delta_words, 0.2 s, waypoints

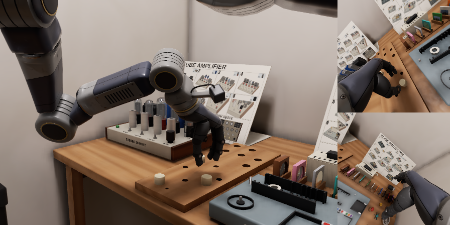R 403 10 484, 0 100 0, 69 0 72, 96, tips 15 -12 123, 21 106 124, 4 106 125, -13 107 122, -28 104 102. L 88 258 689, 0 100 0, -70 0 -71, 35, tips 15 -22 125, 24 -72 126, 7 -72 126, -10 -40 66, -21 -39 60. Base. Camera 342, 0 22 98, 100 0 0

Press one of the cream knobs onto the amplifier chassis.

R right 0 L right 1 down 19 near 3 ccw 2 open 1t500500500i500500500m500500500r500500500l500500500 B500500500
